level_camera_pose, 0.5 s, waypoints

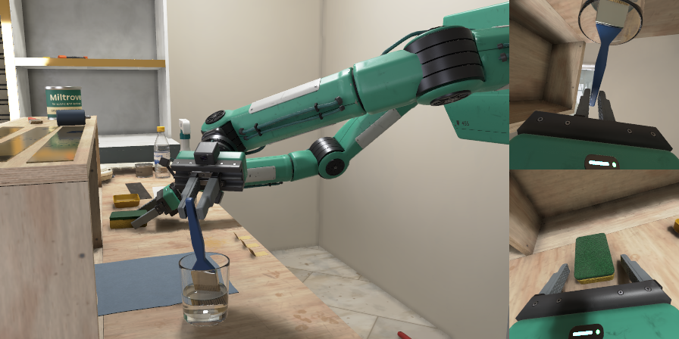R -319 333 1194, -84 51 -17, -20 0 98, 100. L -89 163 633, -18 42 -89, 98 0 -20, 16. Camera 351, 0 17 99, 100 1 0
R420583548416551483480500598100 L478541408482542411598500480016

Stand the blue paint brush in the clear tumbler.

R420583549416551482480500598100 L477543406483550415598500480000
